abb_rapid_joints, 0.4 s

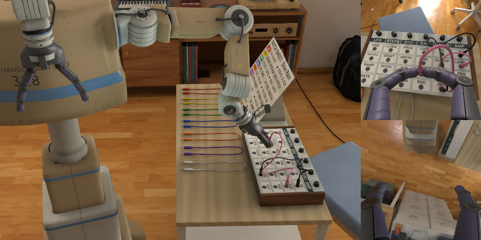R joints 142 -12 -95 80 -83 52 92, 284 11 1239, 0 0 -100, 0 100 0, 126, tips 0 -74 146, 0 74 147. L joints 65 90 -111 111 -55 -56 -77, 179 670 886, 7 65 -75, 99 -12 -1, 5, tips 0 10 130, 0 -11 131. Torso joints 581. Base. Camera 1145 78 1732, -79 23 -57, 28 96 -2
T_ROB_R: MoveAbsJ [141.6,-11.8,-94.9,79.5,-83.4,52.0,92.3], vmax, fine, tool0;
T_ROB_R: g_MoveTo 126.1;
T_ROB_R: Set_thumb [0.0,-74.4,146.1];
T_ROB_R: Set_index [0.0,73.6,146.7];
T_ROB_L: MoveAbsJ [65.3,90.0,-111.3,110.7,-54.8,-55.6,-76.7], vmax, fine, tool0;
T_ROB_L: g_MoveTo 4.8;
T_ROB_L: Set_thumb [0.0,10.1,130.1];
T_ROB_L: Set_index [0.0,-11.3,131.1];
Set_torso [580.8];
Set_base [0.0,0.0,0.0];

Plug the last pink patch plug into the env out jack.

T_ROB_R: MoveAbsJ [141.6,-11.8,-94.8,79.6,-83.4,52.0,92.4], vmax, fine, tool0;
T_ROB_L: MoveAbsJ [57.9,80.9,-116.3,100.6,-42.2,-60.0,-76.8], vmax, fine, tool0;
T_ROB_L: g_MoveTo 0.0;
T_ROB_L: Set_thumb [0.0,-8.4,116.3];
T_ROB_L: Set_index [0.0,17.9,107.4];
Set_base [0.1,-0.1,0.0];
